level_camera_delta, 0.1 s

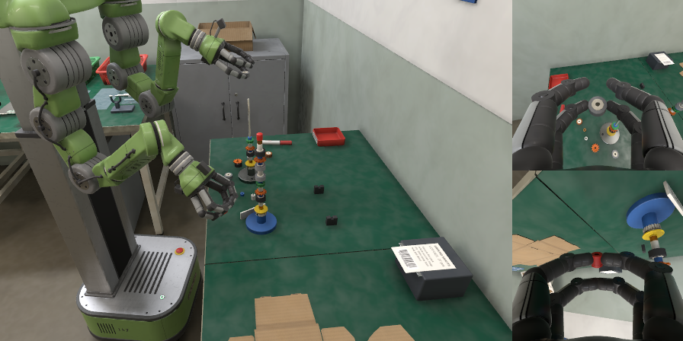R -80 553 663, 68 67 -29, 39 0 92, 7, tips 19 -11 130, 18 11 130, -18 5 129, -18 -5 130. L -37 316 1057, 87 49 -11, -13 0 -99, 22, tips 18 19 146, 18 -19 147, -18 -19 147, -18 20 147. Base. Camera 678, -1 55 84, 100 2 0

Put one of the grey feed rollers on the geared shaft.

R501500500500500500493t499515490i499474478m500476481r500524481 L516522466500503500501t500499500i500500500m500509497r500491498 B500500500
